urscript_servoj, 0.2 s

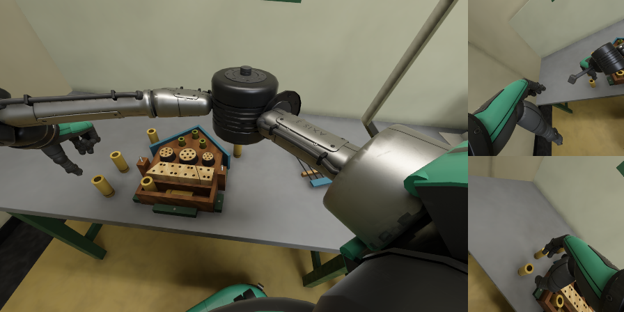R joints 90 -3 -87 75 46 -93 90, 529 130 158, 0 0 -100, 97 -24 0, 49, tips 15 15 124, 23 79 125, 6 79 125, -10 40 66, -21 39 59. L joints 107 85 -61 117 94 -91 24, 410 331 397, 0 0 -100, -99 16 0, 96, tips 15 12 123, 21 -106 124, 4 -106 125, -13 -107 122, -28 -104 102. Torso joints 272. Base. Head -28 43. Camera 114 -39 505, 58 -34 -74, -46 -88 4
servoj([1.5665, -0.0611, -1.5112, 1.3028, 0.8106, -1.6174, 1.5768]) # right
rq_move(124) # right
set_thumb([0.015, 0.015, 0.124]) # right
set_index([0.023, 0.079, 0.125]) # right
set_middle([0.006, 0.079, 0.125]) # right
set_ring([-0.010, 0.040, 0.066]) # right
set_little([-0.021, 0.039, 0.059]) # right
servoj([1.8671, 1.4762, -1.0695, 2.0399, 1.6469, -1.5914, 0.4270]) # left
rq_move(0) # left
set_thumb([0.015, 0.012, 0.123]) # left
set_index([0.021, -0.106, 0.124]) # left
set_middle([0.004, -0.106, 0.125]) # left
set_ring([-0.013, -0.107, 0.122]) # left
set_little([-0.028, -0.104, 0.102]) # left
set_torso([0.272])
set_base([0.000, 0.000, 0.0000])
set_head([-0.4859, 0.7499])

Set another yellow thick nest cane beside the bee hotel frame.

servoj([1.5354, -0.0705, -1.5325, 1.2818, 0.7860, -1.5891, 1.5862]) # right
rq_move(142) # right
set_thumb([0.015, 0.019, 0.124]) # right
set_index([0.023, 0.077, 0.125]) # right
set_middle([0.006, 0.078, 0.125]) # right
set_ring([-0.010, 0.040, 0.065]) # right
set_little([-0.022, 0.040, 0.059]) # right
set_base([0.000, 0.000, -0.0001])
